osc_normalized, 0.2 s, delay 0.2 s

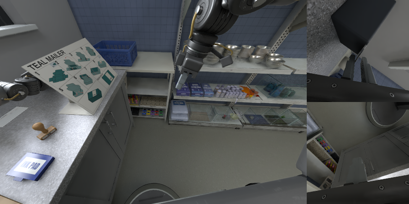R 433 -153 203, 9 19 -98, -91 42 0, 0. L 815 611 81, 91 35 -24, 9 40 91, 15. Base. Head -8 44. Camera 131 -11 425, 71 -10 -70, -14 -99 0

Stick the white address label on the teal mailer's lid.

[0.000, 0.000, 0.000, 0.000, 0.000, 0.000, 1.00, 0.005, 0.001, 0.003, 0.000, 0.000, 0.000, 0.86, 0.000, 0.000, 0.000, 0.000, 0.000]
